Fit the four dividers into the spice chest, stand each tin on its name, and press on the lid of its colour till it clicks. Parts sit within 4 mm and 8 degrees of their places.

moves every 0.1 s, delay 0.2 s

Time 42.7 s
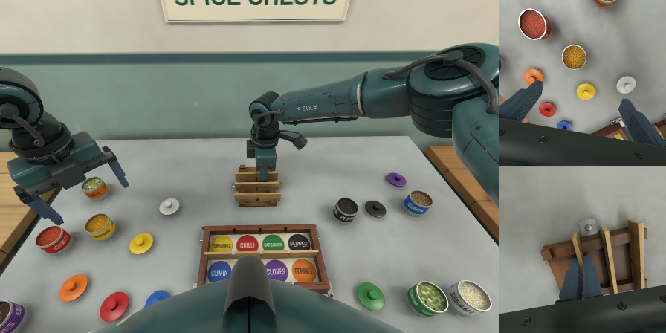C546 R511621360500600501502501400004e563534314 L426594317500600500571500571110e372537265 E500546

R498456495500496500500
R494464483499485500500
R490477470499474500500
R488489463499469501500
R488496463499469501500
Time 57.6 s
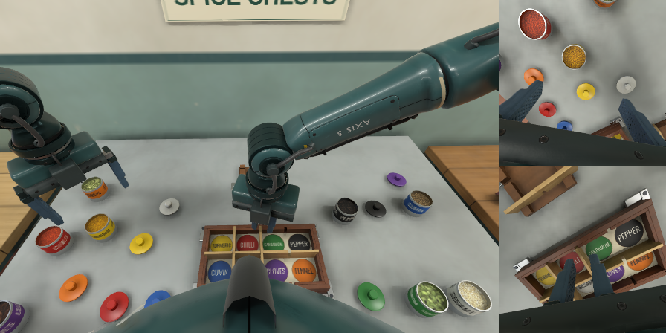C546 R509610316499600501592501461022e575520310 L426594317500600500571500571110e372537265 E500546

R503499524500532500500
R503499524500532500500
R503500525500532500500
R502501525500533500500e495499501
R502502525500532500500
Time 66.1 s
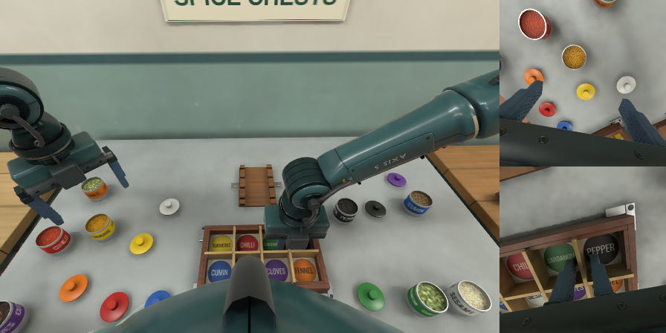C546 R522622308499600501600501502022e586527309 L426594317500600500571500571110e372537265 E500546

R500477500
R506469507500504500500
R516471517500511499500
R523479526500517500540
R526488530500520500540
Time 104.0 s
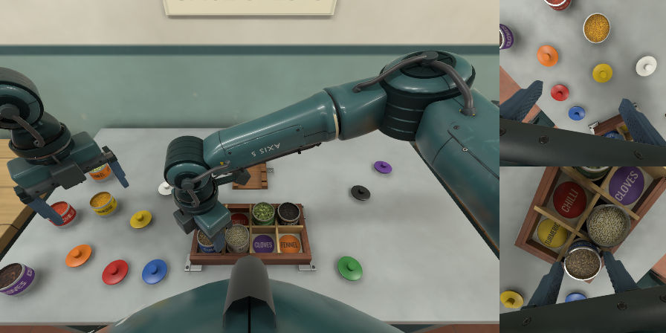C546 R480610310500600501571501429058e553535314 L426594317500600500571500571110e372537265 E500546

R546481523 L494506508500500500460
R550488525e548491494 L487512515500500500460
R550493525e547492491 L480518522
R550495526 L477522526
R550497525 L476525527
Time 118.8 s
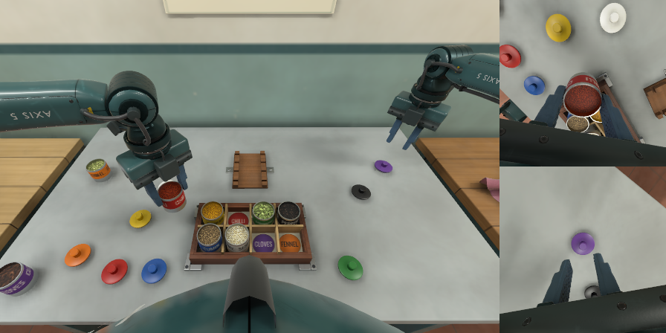C546 R604603372500600501571501429032e608538297 L467598325500600500570500571049e399534300 E500546

L551503499e545497523
L543506499
L533509499
L519506500
L506502500
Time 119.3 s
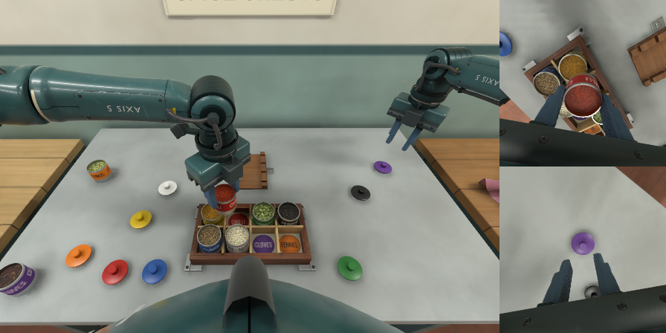C546 R604604372500600501571501429032e608539297 L492601324500600500570500571049e420535311 E500546

hold
hold
L500510499
L501521499
L500528499
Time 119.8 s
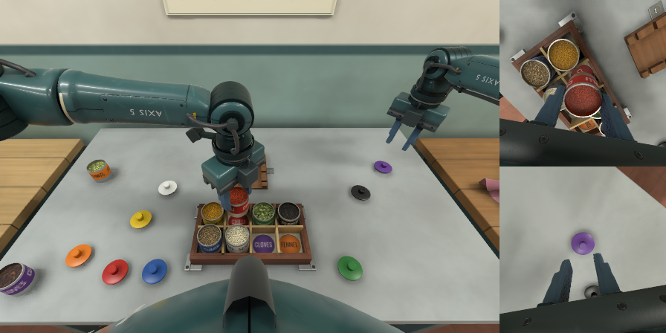C546 R604604372500600501571501429032e608539297 L496602324501600500570499571049e422537312 E500546

L500527500
L500523500
L500515500
L500508500
hold
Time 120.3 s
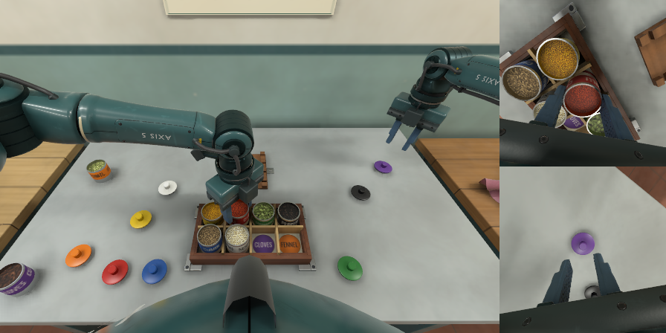C546 R604604372500600501571501429032e608539297 L496615324500600500570500571049e423543312 E500546

hold
hold
L500501500500500500510
L500501500500500500509
hold
hold
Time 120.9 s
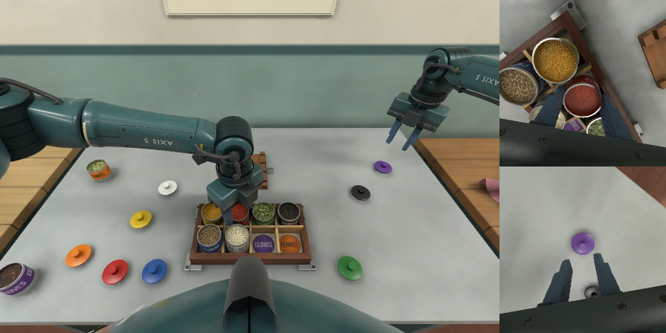C546 R604604372500600501571501429032e608539297 L496616324501600500570500571056e423544312 E500546

L500492500
L500478500
L491469504
L475470510
L460478515500500500510
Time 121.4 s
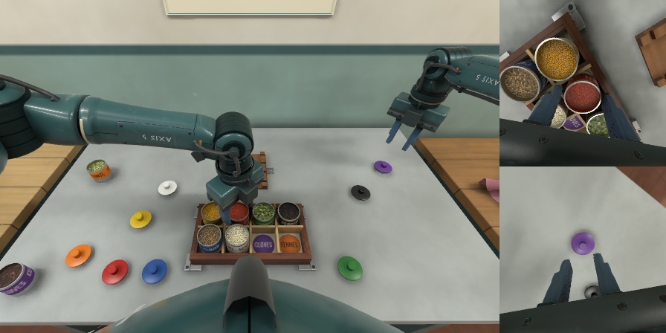C546 R604604372500600501571501429032e608539297 L495611324501600500570499571058e421540312 E500546

L452487518
L450494519
L449498520
L449500520e470498480
L448501520e473499480
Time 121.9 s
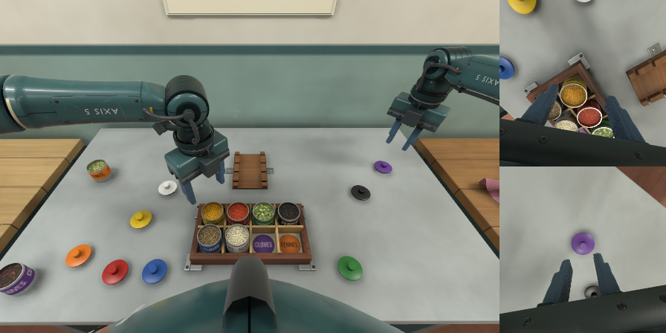C546 R604604372500600501571501429032e608539297 L473602333501600500570499571068e402537303 E500546

L449502520e475501480
L450503519e480501482
Re499498501 L449504520
L449504520
L448504520
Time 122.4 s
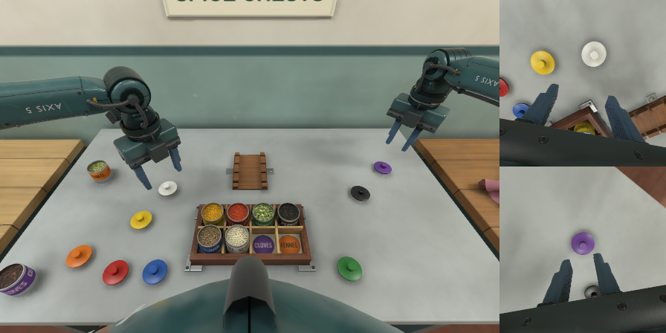C546 R604603372500600501571501429032e608538297 L446603343500600500570500571068e390536292 E500546

L450507519
L450507520
L449507521
L449507520
L449508520
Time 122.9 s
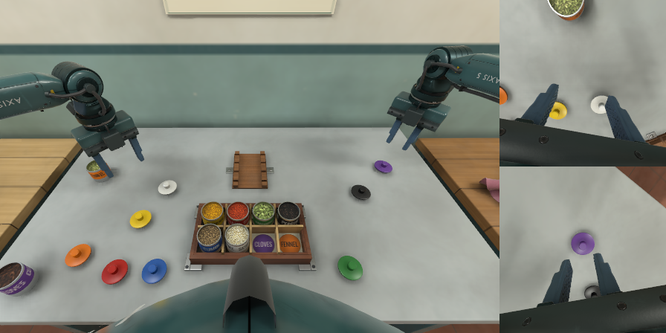C546 R604603372500600501571501429032e608537297 L419606354500600500570500571068e385539287 E500546

L455509518
L462511515
L475508511501500500500
L489504505
L498501502
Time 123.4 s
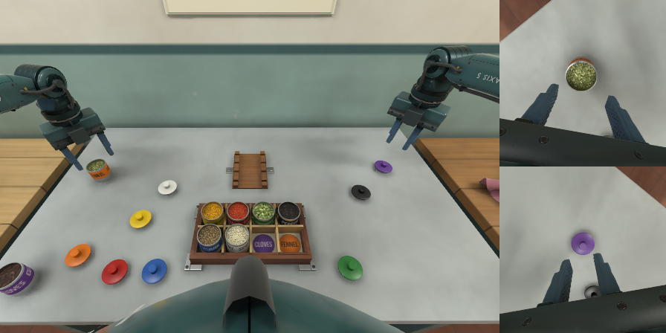C546 R604603372500600501571501429032e608537297 L395611362500600500570500571068e387543289 E500546

hold
hold
L501508500
L502516500
L502519500
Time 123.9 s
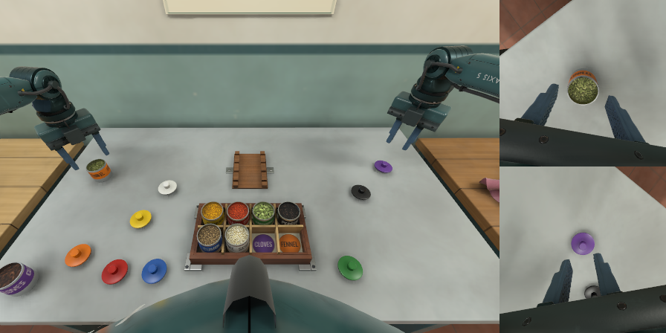C546 R604603372500600501571501429032e608537297 L394613363500600500570500571068e387543290 E500546

L501515500
L500509500
L500504500
L500502500
hold
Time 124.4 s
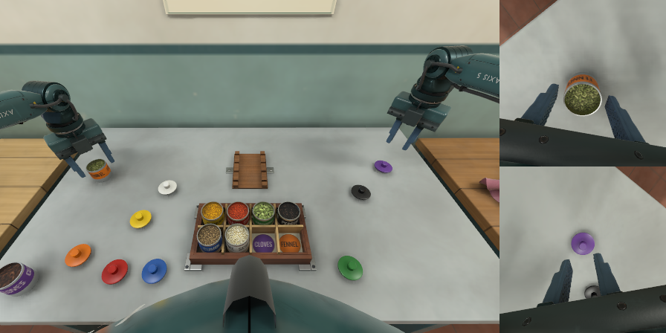C546 R604603372500600501571501429032e608537297 L394619363500600500570500571068e388546290 E500546

hold
L500500500500500500460
L500499500500500500460
L500499500500500500460
L500500500500500500460
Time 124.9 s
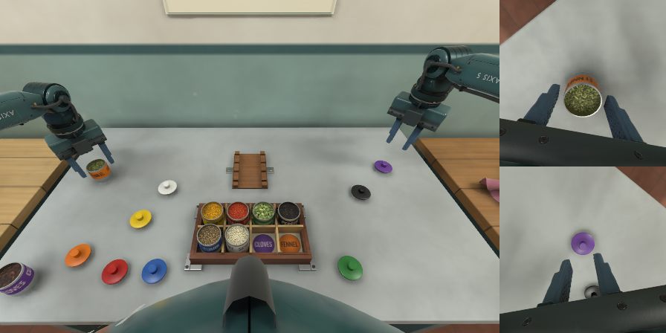C546 R604603372500600501571501429032e608537297 L394619363500600500570500571056e388546290 E500546

L500500500500500500490
L500500500500500500490
L500500500500500500490
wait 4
L503487499
L509475496e495486496
L523471491e493483493
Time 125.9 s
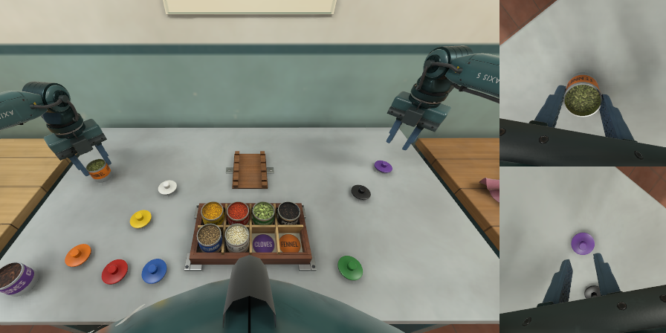C546 R604603372500600501571501429032e608537297 L395618363500600500570500571049e387545290 E500546

L537476484
L545481481
L547485480499500500500
L548488480
L549489480
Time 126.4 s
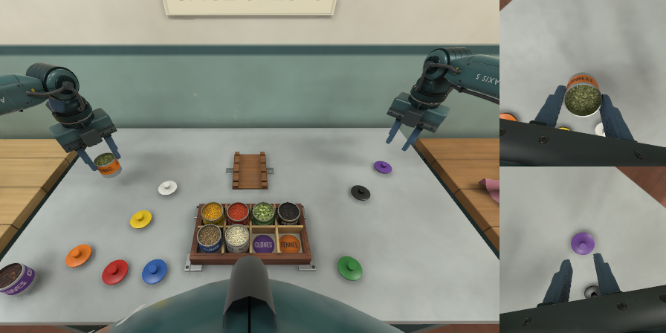C546 R604604372500600501571501429032e608538297 L413606356500600501570500571049e384539287 E500546

L549490480
L549492480e509493510
L548493480
L549493480
L549494479
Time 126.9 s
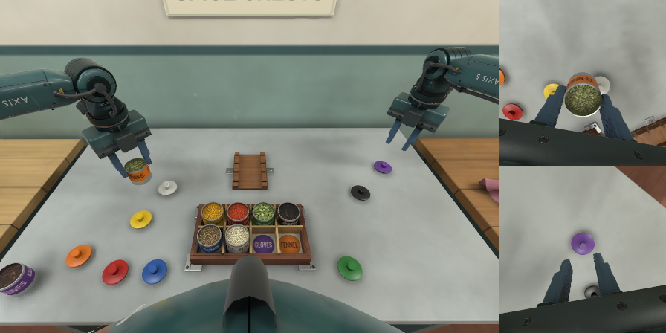C546 R604604372500600501571501429032e608538297 L439602345500600501570500571049e388537290 E500546

L549494479
L548495480
L549495480500500500500e526493520
L549496480
L549496480
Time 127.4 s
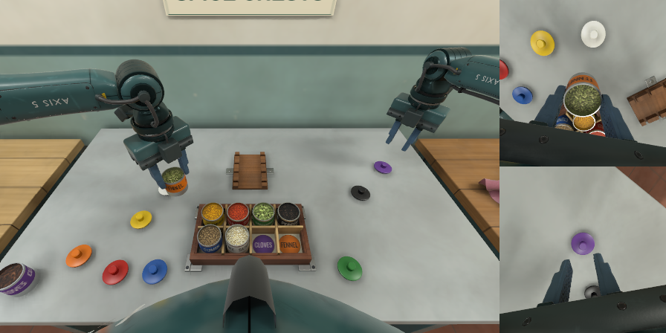C546 R604604372500600501571501429032e608538297 L465599334500600500570500571049e398535300 E500546

L550497480
L549498480
L549498480500500500500
L549499480
L549500480
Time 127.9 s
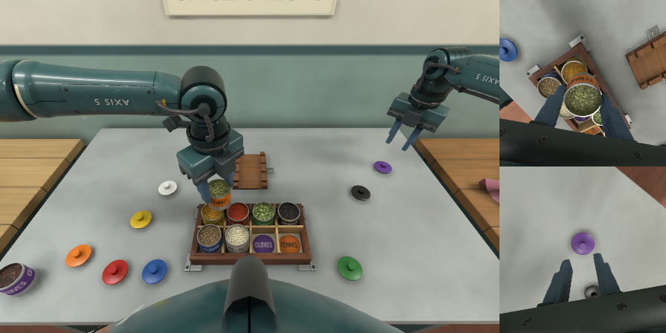C546 R604604372500600501571501429032e608538297 L491597323500600500570500571049e418533310 E500546

L548502481e547499510
L548504481e547499507
L546506481
L539510484
L529513489
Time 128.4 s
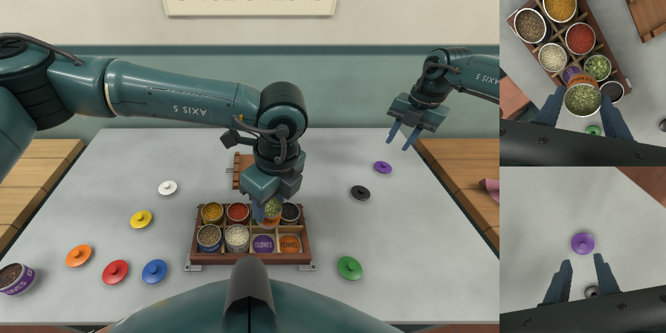C546 R604604372500600501571501429032e608538297 L517598313500600500570500571049e442533315 E500546

L515510494
hold
hold
hold
L500509500
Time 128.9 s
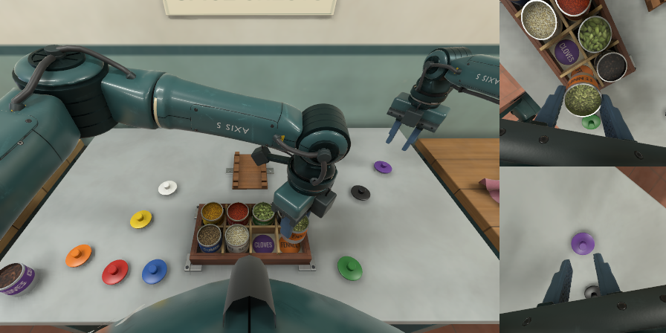C546 R604604372500600501571501429032e608538297 L525602310500600500570500571049e450536315 E500546

L501520499
L500527499
L500527500
L500523500
L500515500
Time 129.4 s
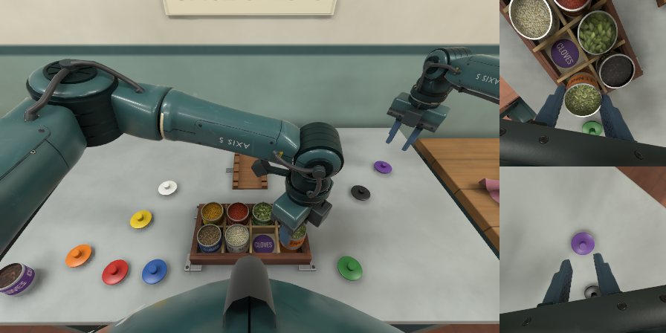C546 R604604372500600501571501429032e608538297 L525612309500600500570500571049e451541315 E500546

L500507500
L500502500
hold
hold
L500502500500500500510
L500502500500500500509
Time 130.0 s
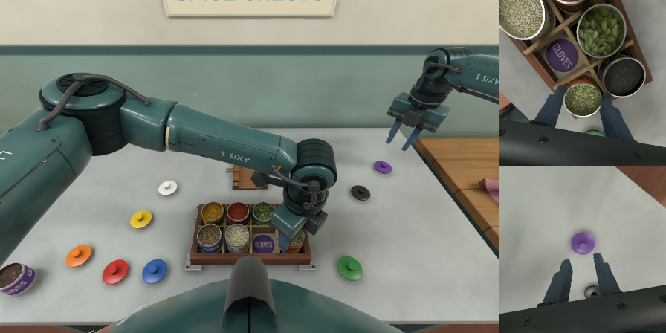C546 R604604372500600501571501429032e608538297 L525616309500600500570500571049e452543315 E500546

hold
hold
L500491500
L500477500
L488471498
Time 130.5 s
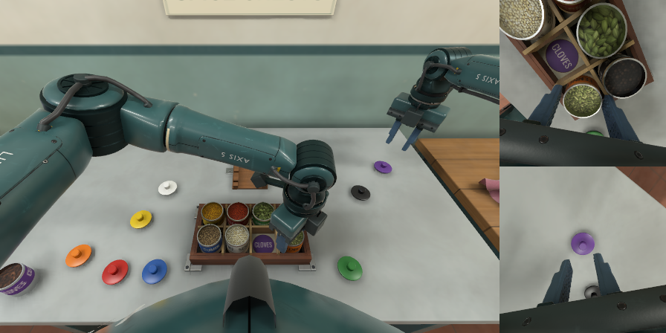C546 R604604372500600501571501429032e608538297 L525615309500600500570500571058e451543315 E500546

L467476495
L451485494500500500510
L445492493
L443497492
L443499491
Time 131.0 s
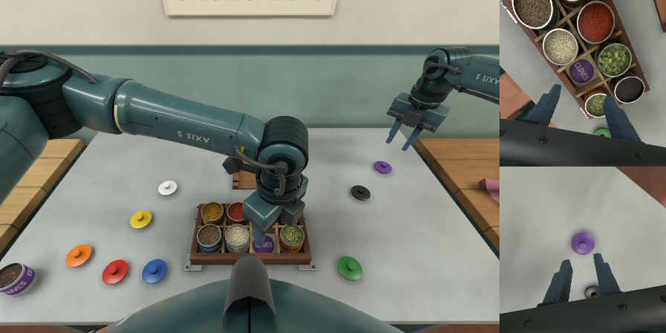C546 R604604372500600501571501429032e608538297 L507605307501600501570499571068e433536314 E500546

L442500492e442495480
L443500492e444495475
L443501492499500501500e444498470
L444502492e447500465
L443503492
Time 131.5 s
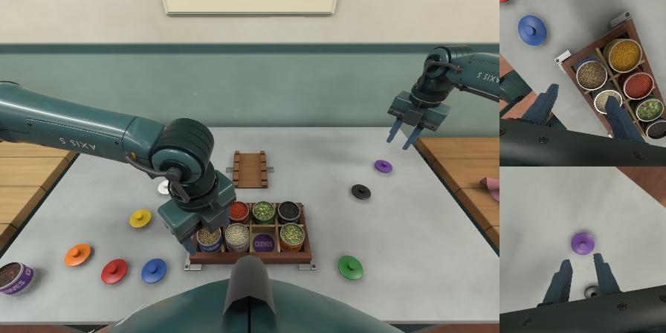C546 R604603372500600501571501429032e608537297 L477604303501600501570499571068e403534303 E500546

L444502492
L443502492499500500500
L445503492
L444504492
L444504492
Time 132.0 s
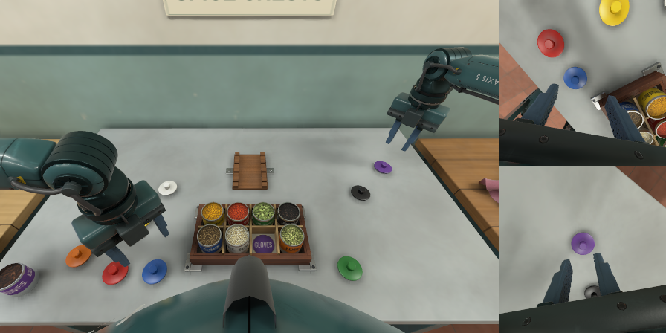C546 R604604372500600501571501429032e608538297 L447606299501600500570499571068e377537275 E500546

L444504493
L443504493500500500500
L443504493
L444505493
L445506493e503510451
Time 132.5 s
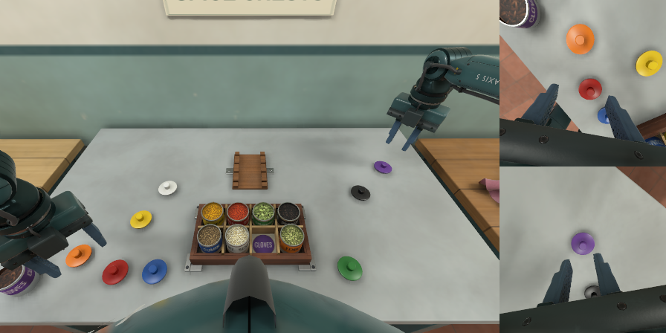C546 R604604372500600501571501429032e608538297 L417608295501600500570499571068e367542240 E500546

L444506493e505510458
L449507494e505508467
L456508495
L470507497
L486503499
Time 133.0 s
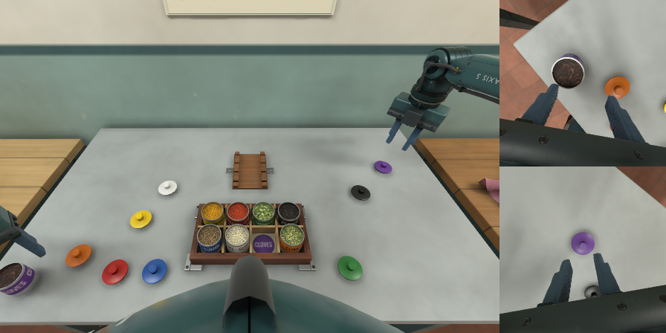C546 R604603372500600501571501429032e608537297 L390611291501600500570500571068e369546220 E500546

hold
hold
hold
L500508499501500500500
L499516498
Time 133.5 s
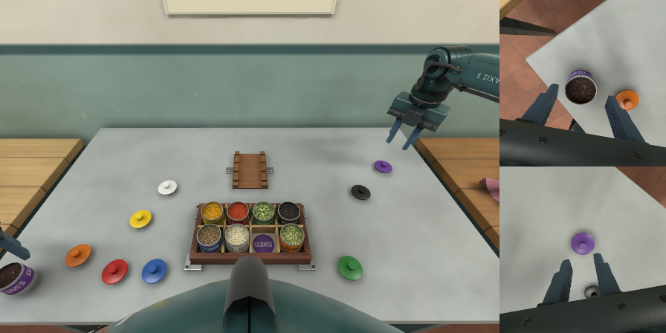C546 R604603372500600501571501429032e608537297 L386611291500600500570500571068e369546219 E500546

L499517498
L500514500
L500509500
L500505500
hold
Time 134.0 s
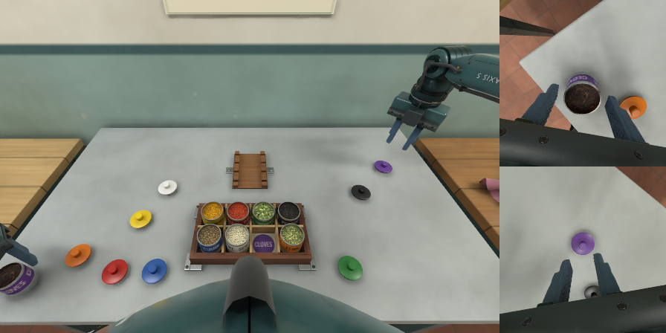C546 R604603372500600501571501429032e608537297 L386619291500600500571500571068e369545219 E500546

hold
L500500500500500500460
L500500500500500500460
L500500500500500500460
L500500500500500500460
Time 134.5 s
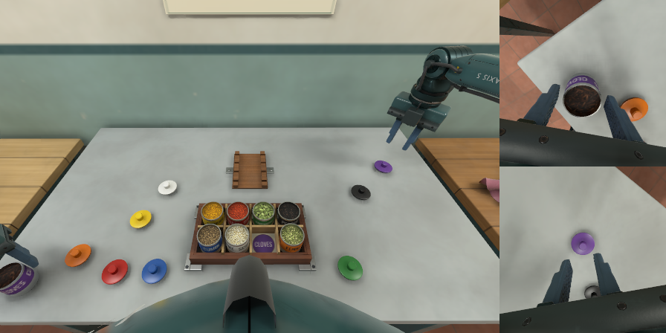C546 R604603372500600501571501429032e608537297 L386619291500600501571499571056e369545220 E500546

L501500500500500500490
L500500500500500500490
L500500500500500500490
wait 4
L505487500
L513476502e501504500
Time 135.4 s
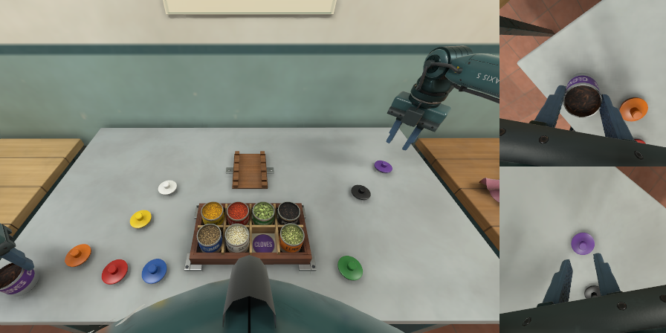C546 R604603372500600501571501429032e608537297 L386619291500600501571499571049e369545220 E500546

L529473505
L543479507
L551484507499500500500
L553486507
L553488507
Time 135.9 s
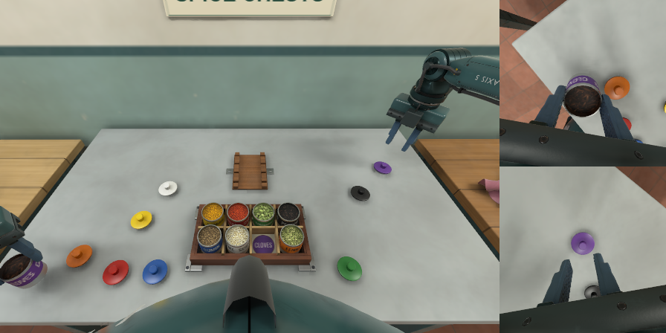C546 R604604372500600501571501429032e608538297 L400610293500600501570500571049e367545227 E500546

L553489508500500500500
L554490508
L554491509
L555492509e518485566
L554492508e526483565
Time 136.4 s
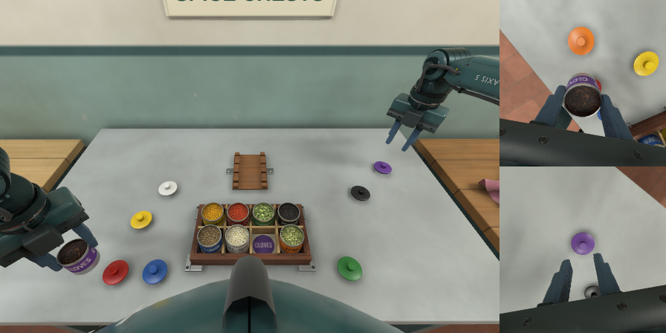C546 R604604372500600501571501429032e608538297 L429604297500600500570500571049e369539257 E500546

L554492509500500500500
L554493509
L554495509
L554495509
L555495509e550491543
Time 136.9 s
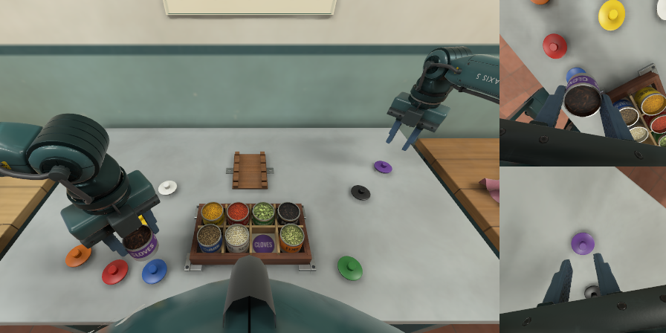C546 R604604372500600501571501429032e608538297 L458599301500600500571500571049e387532290 E500546

L556496509e554492538
L555498509501500500500e554495532
L554500509e554498526
L555501509
L553503509
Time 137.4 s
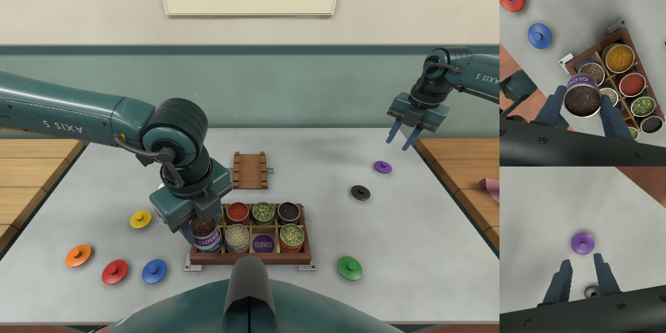C546 R604604372500600501571501429032e608538297 L487598306500600500570500571049e416529309 E500546

L544509508
L533513506
L517510504
hold
hold
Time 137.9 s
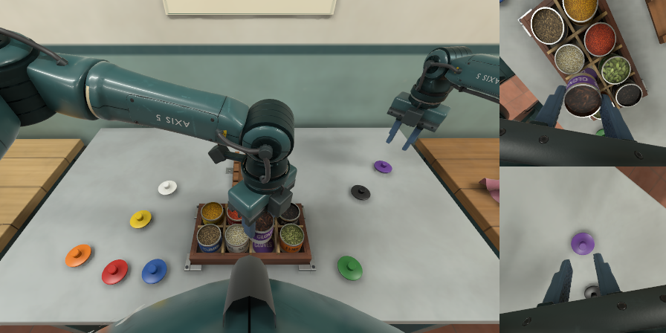C546 R604604372500600501571501429032e608537297 L510601309500600500570500571049e437532314 E500546

L499500500
L500502500
L500510500
L499519500
L499526501
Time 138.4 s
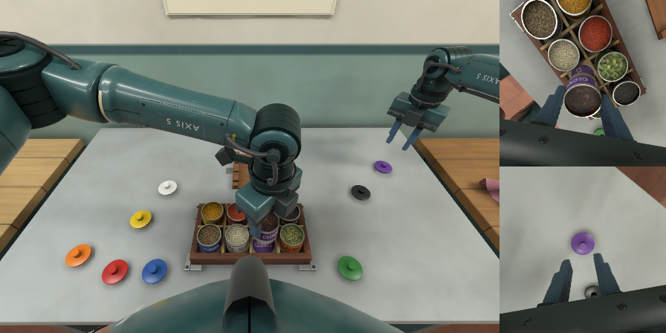C546 R604604372500600501571501429032e608538297 L510603309500600500570500571049e437533314 E500546

L500527500
L500522500500500499500
L500515500
L500507501
L500503500
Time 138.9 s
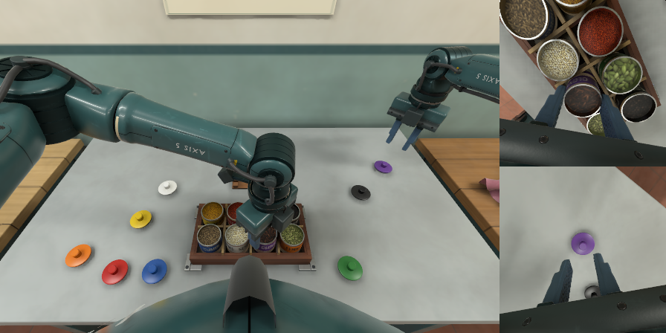C546 R604604372500600501571501429032e608538297 L510615309501600500570499571049e437540315 E500546

hold
hold
L500501500500500501510
L500501500500500501509
hold
hold
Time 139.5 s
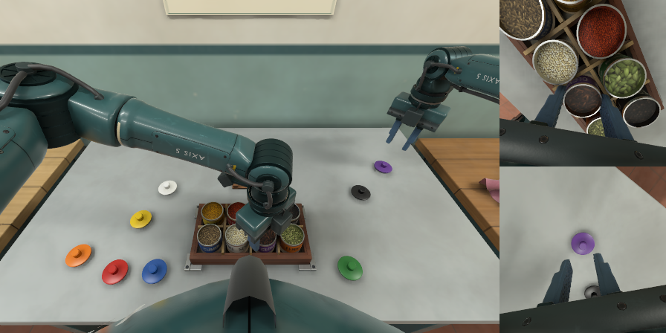C546 R604604372500600501571501429032e608538297 L510616309500600501570499571054e438540315 E500546

L500492500
L500478500
L491469498
L475469494
L460477490500500500474
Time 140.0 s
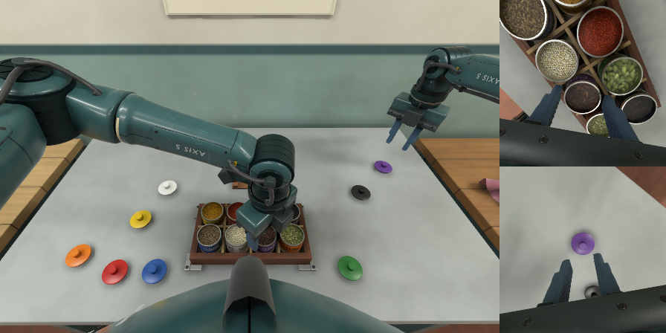C546 R604604372500600501571501429032e608538297 L510610309500600501570499571058e436536315 E500546

L451490489e452489487
L448500488499500500500e450496483
L447506487e449500479
L447510487
L448513488
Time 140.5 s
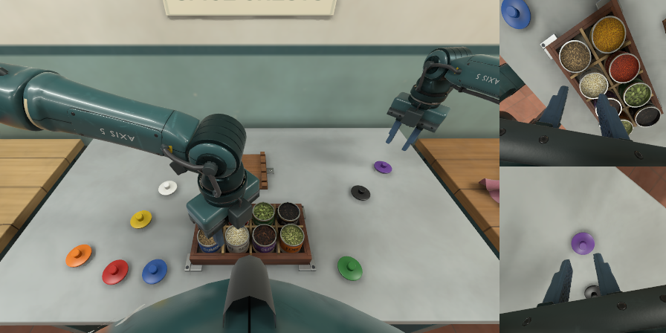C546 R604604372500600501571501429032e608538297 L487604304501600500570499571033e411532307 E500546

L449515488
L450517488
L455520489
L466522492
L479517496
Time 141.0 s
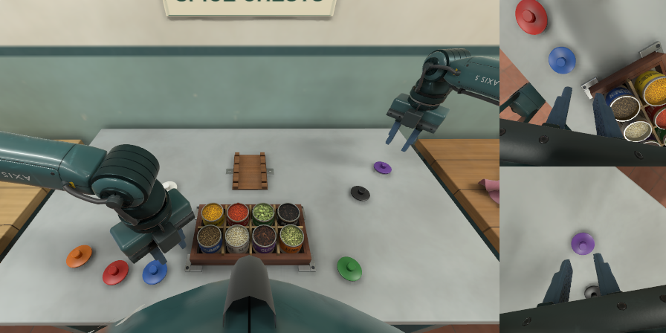C546 R604605372500600501571501429032e608538297 L460612298501600500570499571032e385538288 E500546

L491509498
hold
hold
hold
L500509500
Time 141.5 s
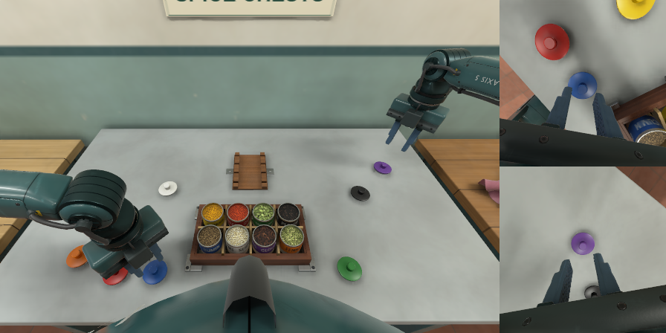C546 R604605372500600501571501429032e608538297 L452618296500600500571500571032e381540283 E500546

L500518500
L500520500e503506505
L500515500
L500508501
L500504500
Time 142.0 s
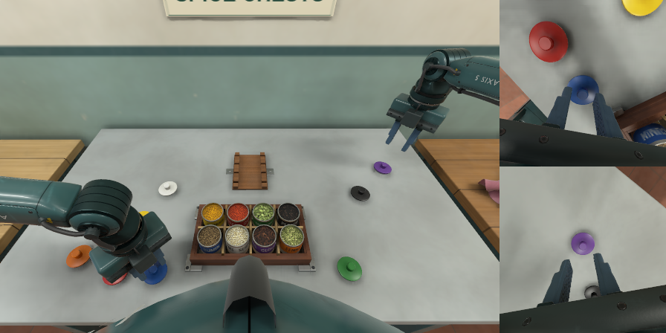C546 R604604372500600501571501429032e608538297 L452624296500600500571500571032e383542285 E500546

hold
L500501500
L500500500500500499468
hold
L500500500500500500500
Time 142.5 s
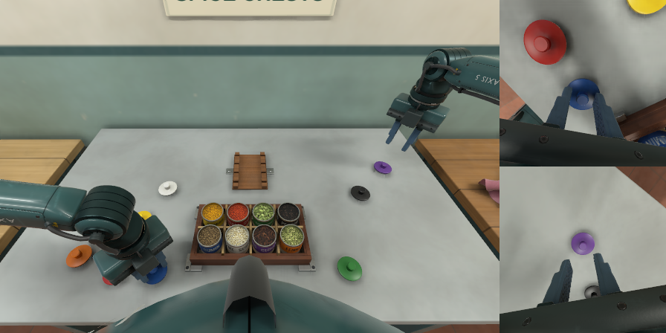C546 R604604372500600501571501429032e608538297 L452626296500600500571500571031e383543285 E500546

hold
hold
hold
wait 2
L503488501
L507475503
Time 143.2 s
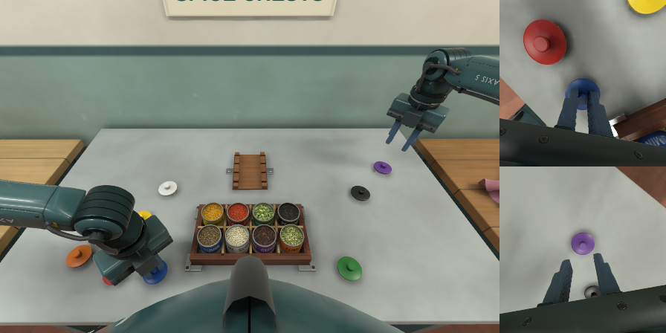C546 R604604372500600501571501429032e608538297 L452626296500600500571500571015e383543285 E500546

L516467507
L524466511
L531468514
L535471516e531481528
L538476517
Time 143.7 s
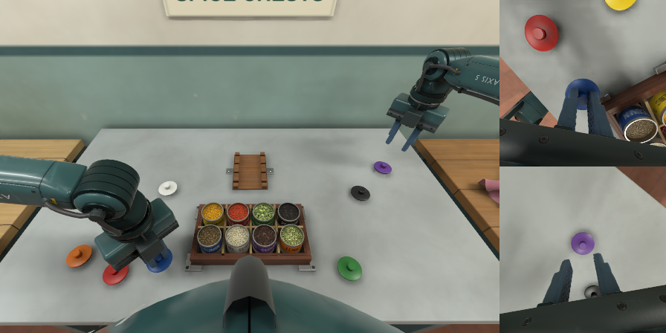C546 R604604372500600501571501429032e608538297 L460612300500600500570499571015e389536292 E500546

L539482518500500500500
L534493515
L526502512
L514504507
hold
